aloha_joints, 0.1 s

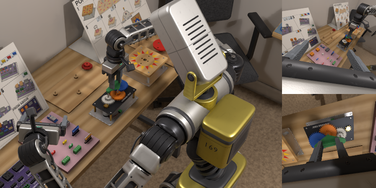R joints 94 24 -88 98 -85 93 -108, 425 -50 972, -1 1 -100, -4 100 1, 35. L joints 10 56 41 110 -66 91 -33, 380 355 1147, 55 -75 -36, -82 -57 -6, 110. Torso joints 390. Base. Camera -392 998 2235, 39 -59 -70, -80 -59 5
[0.180, 0.983, 0.709, 1.919, -1.158, 1.591, -0.583, 1.00, 1.638, 0.412, -1.532, 1.703, -1.486, 1.624, -1.886, 0.32, 0.390, 0.000, 0.000, 0.000]

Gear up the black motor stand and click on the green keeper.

[0.180, 0.982, 0.709, 1.918, -1.158, 1.591, -0.583, 1.00, 1.629, 0.412, -1.538, 1.704, -1.495, 1.616, -1.885, 0.21, 0.390, 0.000, 0.000, 0.000]
